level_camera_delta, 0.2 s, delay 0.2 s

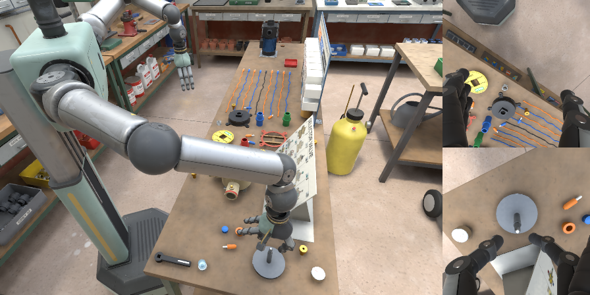R 121 730 385, 0 100 0, -84 0 54, 36, tips 0 -28 145, 23 103 129, 0 26 147, -23 103 129. L -213 570 1193, 0 100 1, -29 -1 96, 126, tips 0 76 145, 23 -74 147, 0 -74 147, -23 -74 147. Base. Camera 857, -3 65 76, 100 5 0

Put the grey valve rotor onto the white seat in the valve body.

R495538499500506499501t500500500i500501500m500500500r500501500 L500500500500500500500
